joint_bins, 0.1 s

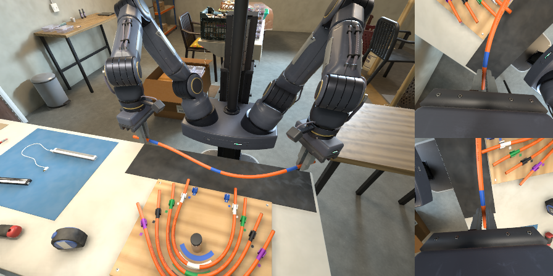R joints 23 15 36 97 -29 77 -62, 426 -237 170, 0 0 -100, 99 -12 0, 9. L joints -8 13 -4 96 -20 73 -47, 430 251 169, 0 0 -100, -84 -54 0, 9. Torso joints 398. Base. Camera 833 71 599, -71 -17 -68, -22 97 -1

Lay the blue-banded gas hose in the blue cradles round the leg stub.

120 132 125 123 128 131 157 0 123 131 128 123 129 131 150 0 128 128 128 128
